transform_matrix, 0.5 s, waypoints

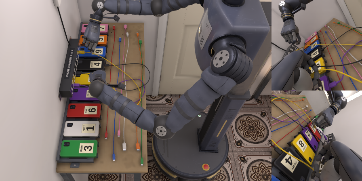R 630 -157 143, 37 13 -92, -10 99 11, 0, tips 18 36 106, 18 59 108, 7 43 74, -10 40 66, -22 40 59. L 553 36 100, 8 -22 -97, -12 97 -23, 0, tips 17 -40 107, 19 -53 109, 6 -44 67, -10 -41 60, -21 -40 54. Base. Camera 368 805 1144, 2 -58 -82, -100 -3 0
right matrix: -0.924 -0.097 0.371 0.630 -0.051 0.990 0.134 -0.157 -0.380 0.105 -0.919 0.143; gripper: 0.000; thumb: 0.018 0.036 0.106; index: 0.018 0.059 0.108; middle: 0.007 0.043 0.074; ring: -0.010 0.040 0.066; little: -0.022 0.040 0.059
left matrix: -0.990 -0.116 0.076 0.553 -0.130 0.967 -0.220 0.036 -0.048 -0.228 -0.972 0.100; gripper: 0.000; thumb: 0.017 -0.040 0.107; index: 0.019 -0.053 0.109; middle: 0.006 -0.044 0.067; ring: -0.010 -0.041 0.060; little: -0.021 -0.040 0.054
base: 0.000 0.000 0.000

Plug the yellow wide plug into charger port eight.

right matrix: -0.876 -0.281 0.392 0.587 -0.073 0.881 0.467 -0.154 -0.476 0.381 -0.793 0.134; thumb: 0.017 0.036 0.107; index: 0.018 0.058 0.108; ring: -0.010 0.040 0.065; little: -0.021 0.040 0.059
left matrix: -0.990 -0.120 0.077 0.506 -0.142 0.903 -0.405 -0.042 -0.021 -0.411 -0.911 0.051; thumb: 0.018 -0.045 0.104; index: 0.019 -0.049 0.107; middle: 0.006 -0.044 0.068; ring: -0.010 -0.042 0.060; little: -0.021 -0.040 0.055
base: 0.000 0.000 0.001
